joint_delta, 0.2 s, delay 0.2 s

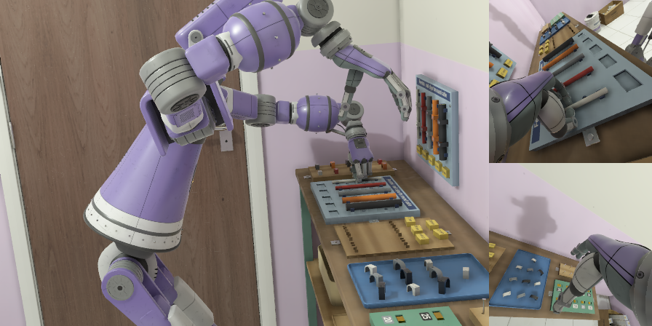R joints 41 112 9 110 97 -76 39, 422 -414 359, 0 0 -100, 96 -29 0, 96, tips 15 -12 123, 21 106 124, 4 106 125, -13 107 122. L joints 80 52 -55 57 107 -82 -90, 522 349 -4, 0 0 -100, -9 100 0, 0, tips 18 -36 106, 20 -55 108, 7 -45 63, -10 -43 56. Torso joints 442. Base. Camera 154 -1756 626, 1 97 -25, 100 -3 -8

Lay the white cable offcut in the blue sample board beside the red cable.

Rt500500500 L500500500500500500500502t500503500i500497500m500500500r500500500 B500500500
